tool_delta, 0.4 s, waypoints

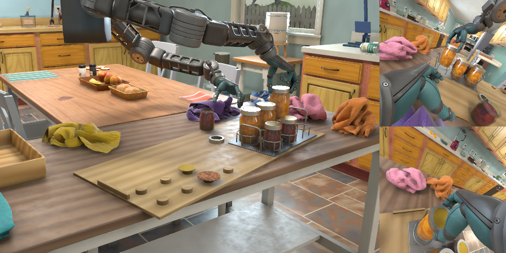R 344 322 1507, 0 100 1, 100 0 9, 61, tips 15 9 125, 24 86 126, 6 85 126, -10 43 55. L 158 404 1654, -21 55 -81, -97 1 26, 86, tips 15 4 124, 21 -98 125, 4 -98 126, -12 -98 121. Base. Camera 496, 0 30 95, 100 -1 0

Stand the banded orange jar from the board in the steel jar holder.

R497500512500500500485t503542489i498478497m499479495r500500501 L500499500t500501500i500499500m500500500r500500500 B500500500
